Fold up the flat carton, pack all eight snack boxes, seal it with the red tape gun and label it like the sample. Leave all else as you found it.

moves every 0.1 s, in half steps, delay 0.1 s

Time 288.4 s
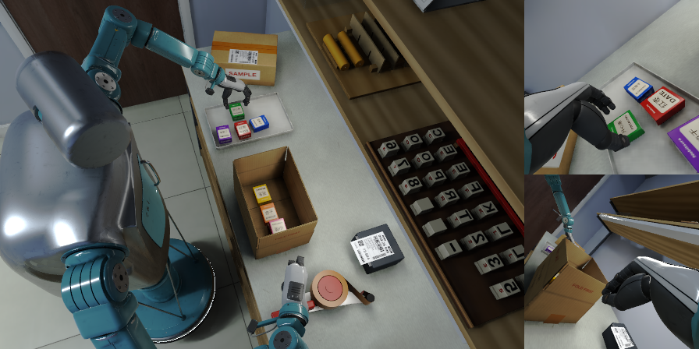C560 R525731320513582556518443580000t515541624i521551626m505549625e456722244 L483776489504599486405499469057t515489625i521418626m504418625e397689489

L501534501t500496500i500502500m500503500
L500524500t500494500i500504500m500505500
L499516501i500504500m500505500
L500508500t500496500i500505500m500505500
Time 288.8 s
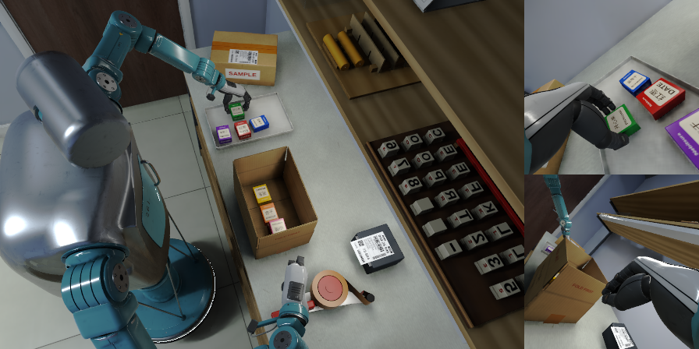C560 R525731320513582556518443580000t515541624i521551626m505549625e456722244 L483781489504599486405499469049t515485625i521421626m504422625e398692489

L500504500t500496500i500505500m500505500
L500502500t500501500i500506500m500501500
Lt500500499i500502500m500501500
Lt500495499i500503499m500502499
Lt501490499i500504499m500503499
Lt501488499i500506499m500504499
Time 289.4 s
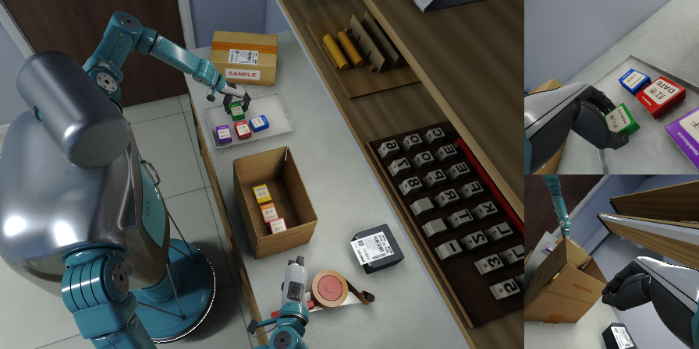C560 R526731320513582556518443580000t515541624i521551626m505549625e456722244 L483782489504599486405499469045t515484624i521425626m504424625e399693489

hold
L501490499i500507499m500504499
L501444496
L505396488
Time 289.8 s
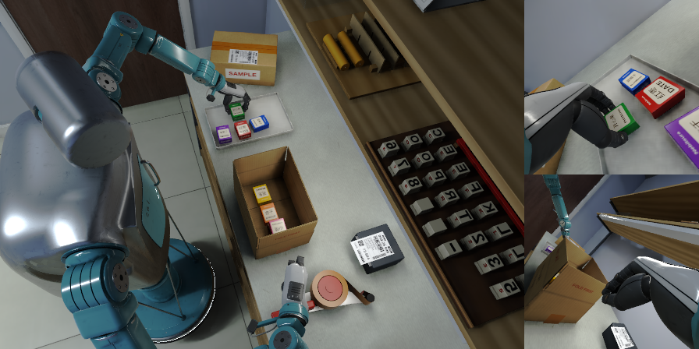C560 R526731321513582556518443580000t515541624i521551626m505549625e456722244 L483780489504599486405499469043t516483624i521425625m504424625e397690489

L515384457500502503500
L523400421498502509500
L531418398496502510500
L534428388496502510500e543504501
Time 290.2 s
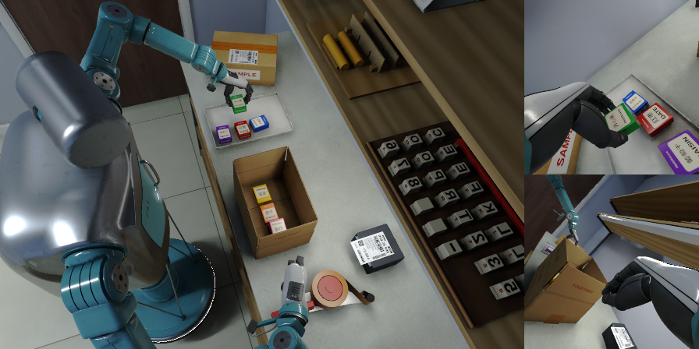C560 R525731320513582556518443580000t515541624i521551626m505549625e456722244 L486758477500599486405496470043t516483624i522425625m504424625e396685490

L534432385496502510500
L536432387496502510500
L534434385496502513500
L534434385496502513500
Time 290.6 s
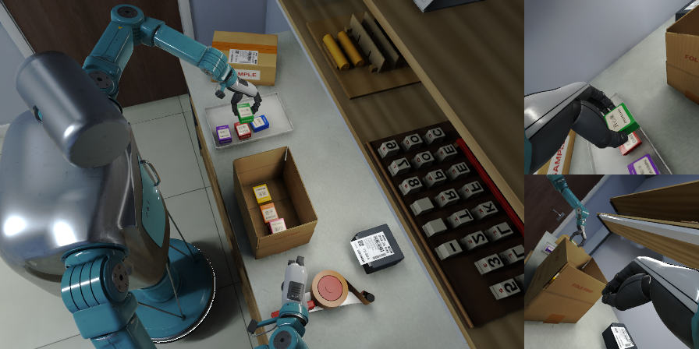C560 R525731321513582556518443580000t515541624i521551626m505549625e456722244 L494743453493598483405488471043t516483624i522425625m504424625e411688488

L536434384495502512500
L536438384496504510500
L537448379498504509500e619494446
L540462376498502509500
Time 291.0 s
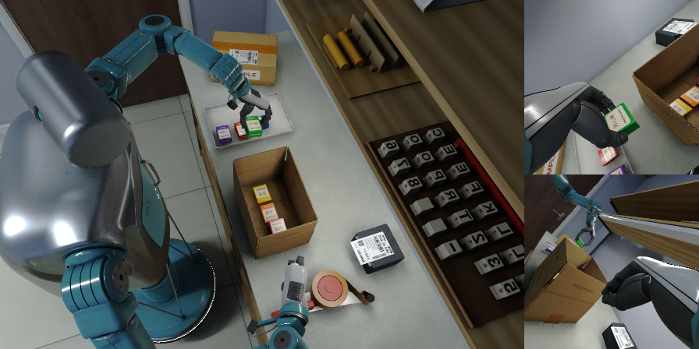C560 R525731321513582555518443580000t515541624i521551626m505549625e456722244 L501730429485597481406480474043t516483624i522425625m504424625e435690480

L541480372497500506500
L541492369497500506500
L541500369499502504500
L542510373499502504500
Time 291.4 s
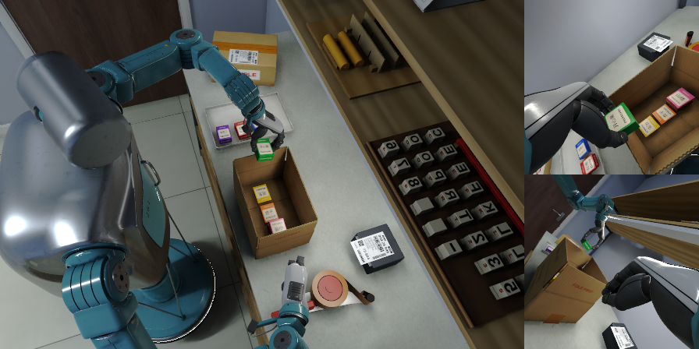C560 R526731321513582555518443580000t515541624i521551626m505549625e456722244 L509726402480596480407475474043t516483624i522425625m504424625e457690462

L536544392e555516413
L525584420499500501500e530534435
L512616457e505554464
L505630486e488564486
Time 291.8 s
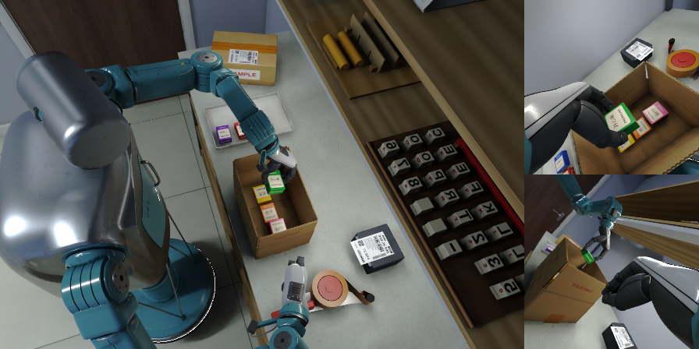C560 R526731320513582556518443580000t515541624i521551626m505549625e456722244 L516738381477595480407472475043t516483624i522425625m504424625e465696447

L501628501e480562495
L499614504t500489498i499507499e480554495
L499592501e484544494
L499572501e488534492
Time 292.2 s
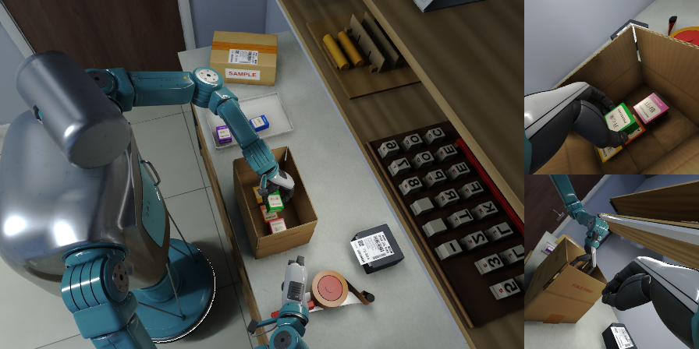C560 R525731321513582556518443580000t515541624i521551626m505549625e456722244 L516763381477595479407472475043t515483624i521425625m504424625e462707445

L500552500e491522495
L499536501t500492499i500506499
L499518501t500497500i500502500m500501500
Lt500501500i500499500m500499500
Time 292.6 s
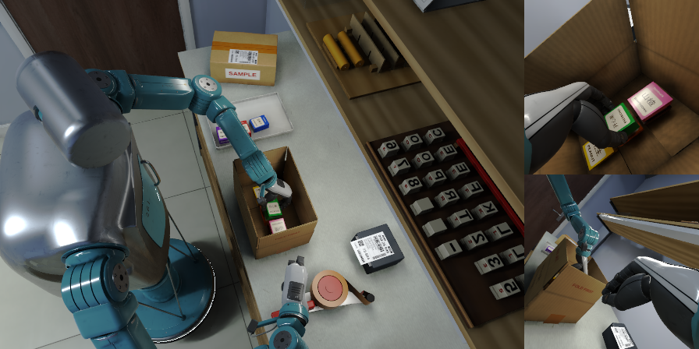C560 R525731320513582556518443580000t515541624i521551626m505549625e456722244 L516773381477595479407472475043t515483624i521425625m504424625e461711444

Lt500501500i500498500m500498500
Lt500502500i500498500m500498500
Lt500502500i500498500m500497500
Lt500505500i500495500m500495500
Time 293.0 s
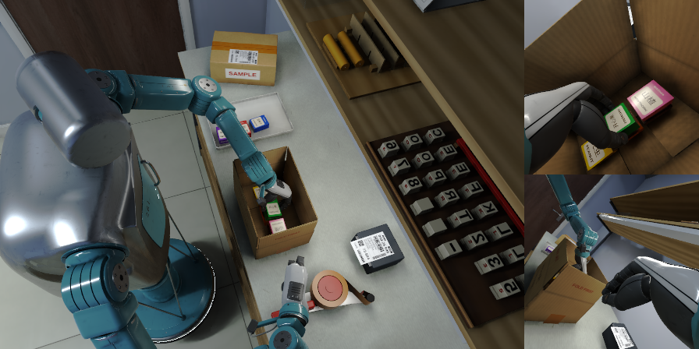C560 R526731320513582556518443580000t515541624i521551626m505549625e456722244 L516773381478595479407473475048t515485624i521423626m504422625e460711444

Lt500504500
hold
Lt500501500
L500490500
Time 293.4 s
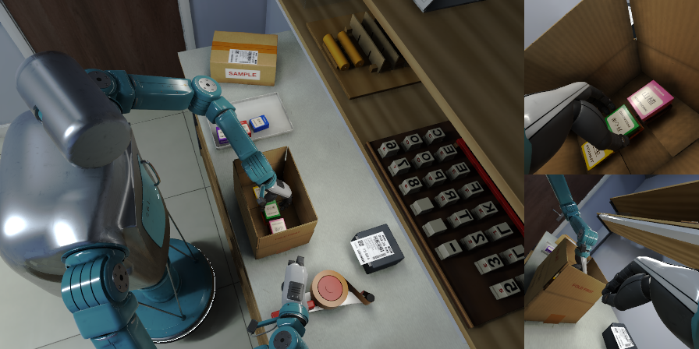C560 R526731320513582556518443580000t515541624i521551626m505549625e456722244 L516773381478595479407473475056t515489624i521418626m504418625e460711444

L500442500
L501388499
L501360499e522434515
L497358503e519428515
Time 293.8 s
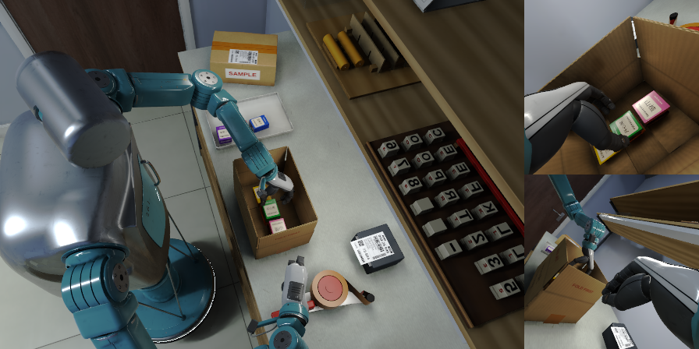C560 R525731321513582556518443580000t515541624i521551626m505549625e456722244 L516754381478595479407473475057t515489624i521418626m504418625e463703447

L490368526500506500500
L481386556501512499500
L469428593501520496500
L462470622501524496500
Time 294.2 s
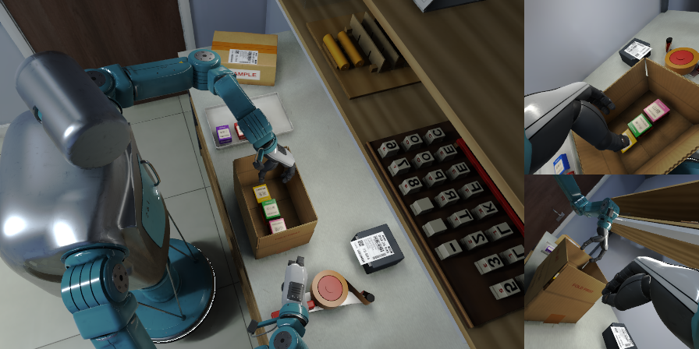C560 R526731320513582556518443580000t515541624i521551626m505549625e456722244 L512730392479596481405475482057t515489624i521418626m504418625e460692458

L458496635503528494500
L460506636502532491500e391492598
L469520632504542490500e388492584
L480534625504552487500
